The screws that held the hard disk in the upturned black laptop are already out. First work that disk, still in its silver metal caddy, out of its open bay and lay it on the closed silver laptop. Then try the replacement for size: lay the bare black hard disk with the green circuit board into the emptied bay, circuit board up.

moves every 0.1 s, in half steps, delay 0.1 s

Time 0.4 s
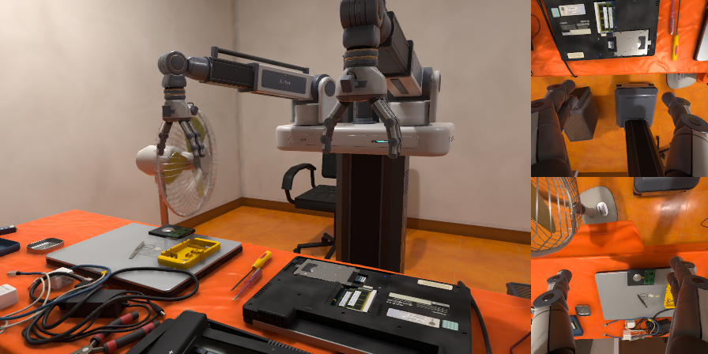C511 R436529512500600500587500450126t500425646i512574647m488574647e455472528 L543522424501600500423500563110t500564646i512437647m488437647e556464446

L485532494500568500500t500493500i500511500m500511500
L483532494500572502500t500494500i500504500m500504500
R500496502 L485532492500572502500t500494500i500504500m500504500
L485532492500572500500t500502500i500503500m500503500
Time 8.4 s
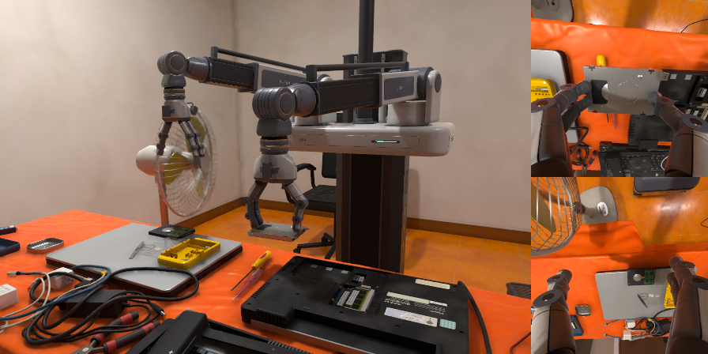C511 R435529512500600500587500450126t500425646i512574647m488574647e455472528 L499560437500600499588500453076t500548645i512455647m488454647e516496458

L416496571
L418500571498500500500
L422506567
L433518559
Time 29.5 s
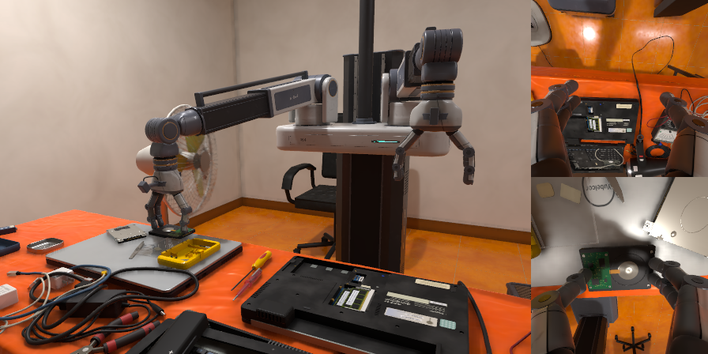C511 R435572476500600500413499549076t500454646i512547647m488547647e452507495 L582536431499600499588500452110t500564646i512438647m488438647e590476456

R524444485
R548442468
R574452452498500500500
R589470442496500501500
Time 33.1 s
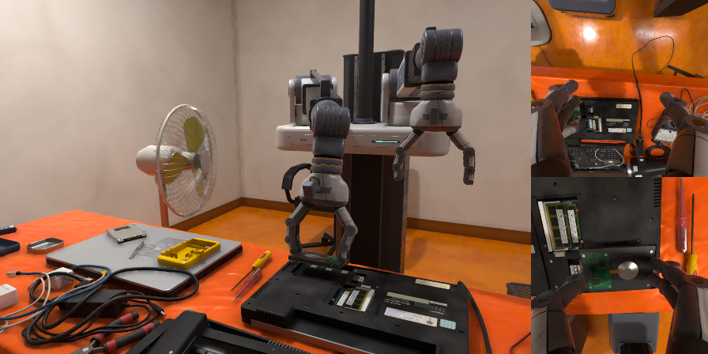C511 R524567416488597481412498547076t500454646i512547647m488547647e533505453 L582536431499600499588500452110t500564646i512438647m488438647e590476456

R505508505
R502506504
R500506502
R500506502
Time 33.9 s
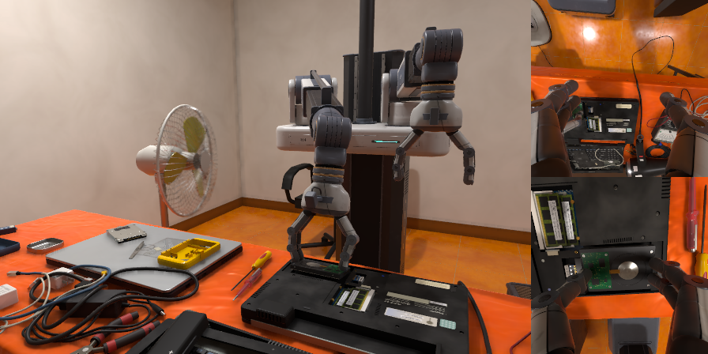C511 R525572416488597481411498546076t500454646i512547647m488547647e533509453 L582536431499600499588500452110t500564646i512438647m488438647e590476456

R500498502
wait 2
R500498502t500518498i500486499m500486499
R500502502t500514499i500489500m500489500
R500504502t500512499i500490500m500490500
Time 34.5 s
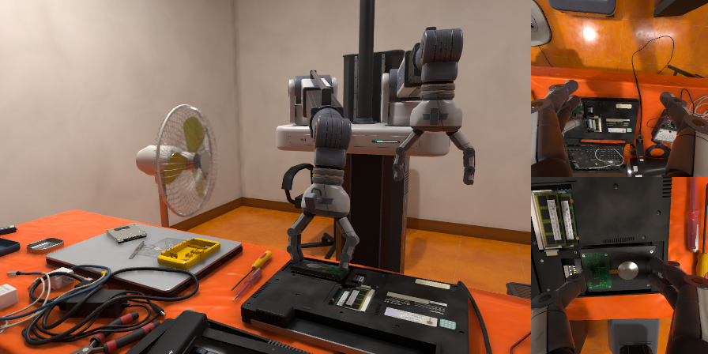C511 R525572416488597481411499546076t500454646i512547647m488547647e533509453 L582536431499600499588500452110t500564646i512438647m488438647e590476456

R500506502t500510499i500492500m500492500
R498506502t500508499
R498506502i500502500m500492500
R498506502t500507500
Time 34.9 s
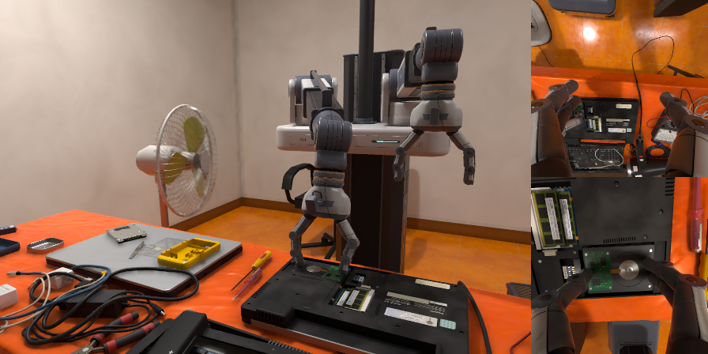C511 R525574416488597481411498546071t500454646i512538647m488547647e534510453 L583536431499600499588500452110t500564646i512438647m488438647e590476456

Rt500507500i500502500m500493500
hold
Rt500506500m500494500
Ri500501500
hold
R498500502
Rt500506500i500501500
R498498502t500502500i500504500m500497500
Rt500498500i500507500m500501500
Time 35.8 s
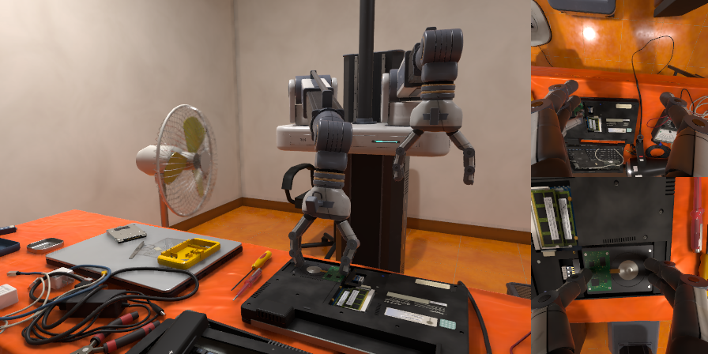C511 R525574416488597481411498546073t500454646i512541647m488547646e534510453 L582536431499600499588500452110t500564646i512438647m488438647e590476456

Rt500496500i500508500m500502500
Rt500495500m500503501
Rm500504501
Rt500499500
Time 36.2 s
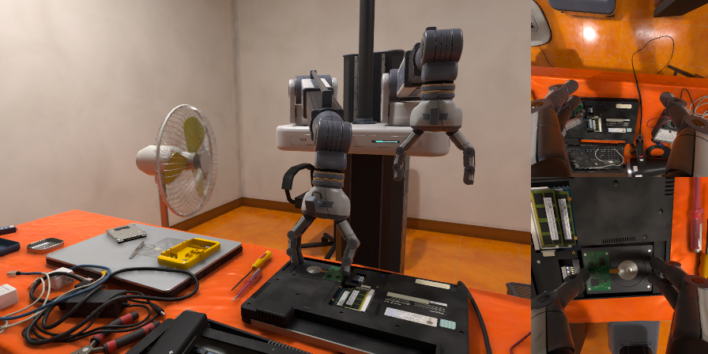C511 R525574416488597481411498547081t500450646i512549647m488547647e533510453 L582536431499600499588500452110t500564646i512438647m488438647e590476456

Rm500505500
R500494502m500506500
R500478502
R499458504t500494500i500506500m500512499
R499436508t500486500i500514500m500515499
R499422520m500511500
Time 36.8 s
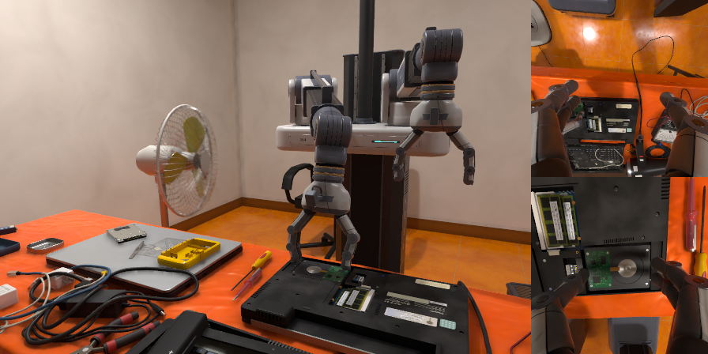C511 R525568417488597481411498547089t500447646i512552647m488555647e533504454 L582536431499600499588500452110t500564646i512438647m488438647e590476456

R495414543504500498500
R493416568509500495500m500501500
R491428586517500490500
R492442592521500487500
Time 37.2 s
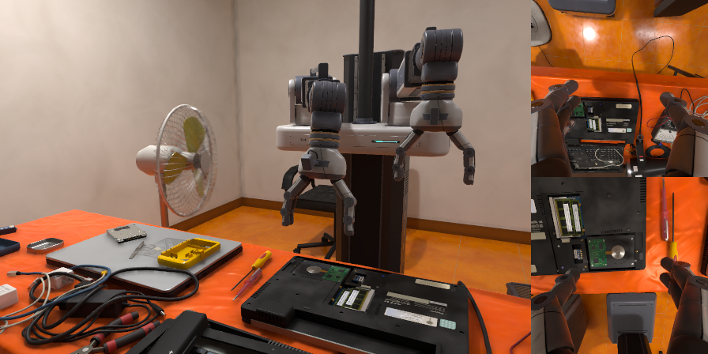C511 R524552427491598485411499546110t500436646i512562647m488564647e531489463 L582536431499600499588500452110t500564646i512438647m488438647e590476456

R493454586519500488500
R493462571515500490500
R495472553513500492500
R496480535509500495500
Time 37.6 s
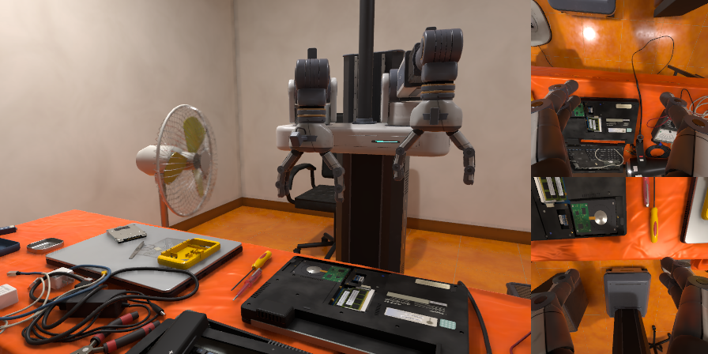C511 R522543443499600496411500546110t500436646i512563647m488563647e526482471 L582536431499600499588500452110t500564646i512438647m488438647e590476456

R498490518
hold
hold
hold
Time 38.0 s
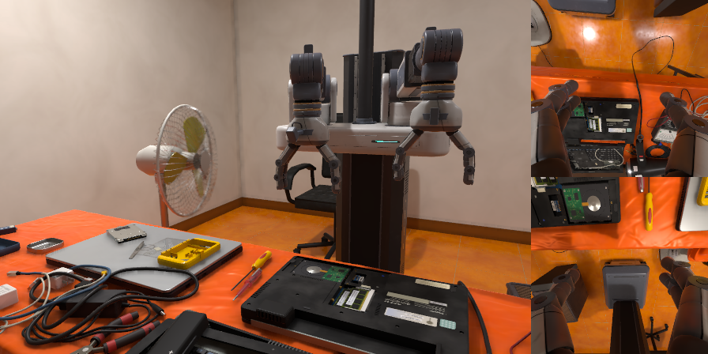C511 R522541447500600500411500546110t500436646i512563647m488563647e525482472 L582536431499600499588500452110t500564646i512438647m488438647e590476456

hold
hold
hold
hold
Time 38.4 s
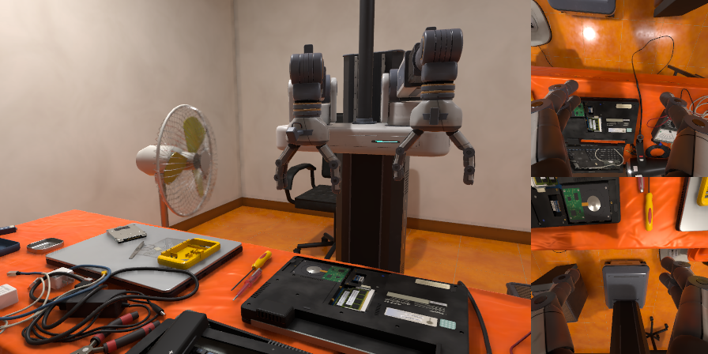C511 R522541447500600500411500546110t500436646i512563647m488563647e525482472 L582536431499600499588500452110t500564646i512438647m488438647e590476456

hold
hold
hold
hold
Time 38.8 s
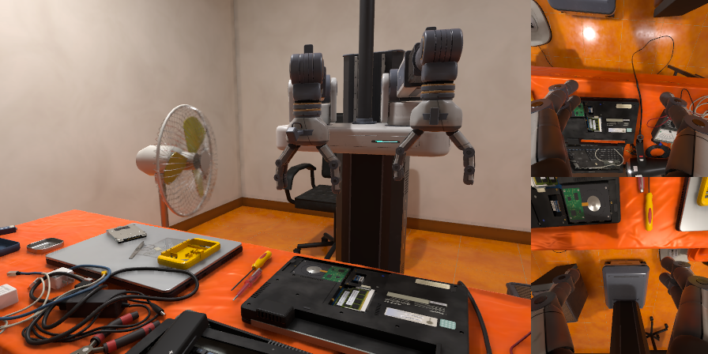C511 R522541447500600500411500546110t500436646i512563647m488563647e525482472 L582536431499600499588500452110t500564646i512438647m488438647e590476456

done
